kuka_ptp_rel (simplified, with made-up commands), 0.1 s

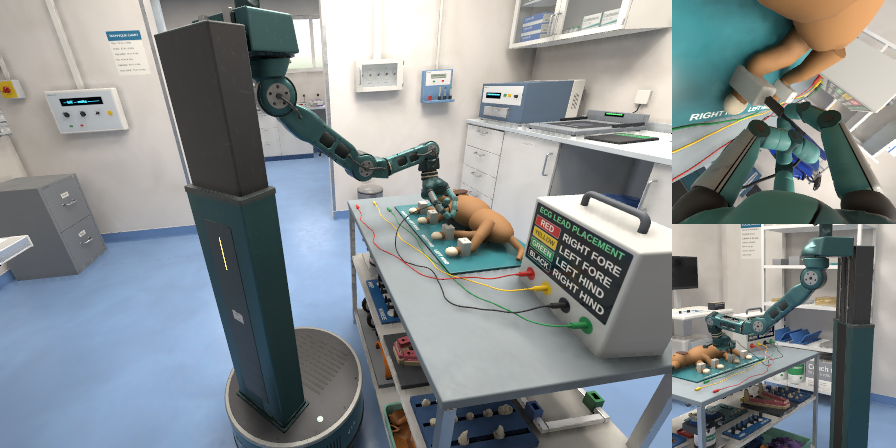R joints 32 42 59 -17 -102 91, 424 -401 96, -50 -67 -55, -33 -44 84, 16, tips 0 30 107, 8 5 152, -9 5 153. Torso joints 621. Base. Camera -553 -673 518, 72 55 -42, 59 -81 -5

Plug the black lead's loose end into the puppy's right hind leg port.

PTP_REL {A1 -0.04, A2 -0.15, A3 0.00, A4 -0.01, A5 0.15, A6 0.09}
GRIP(12.7)
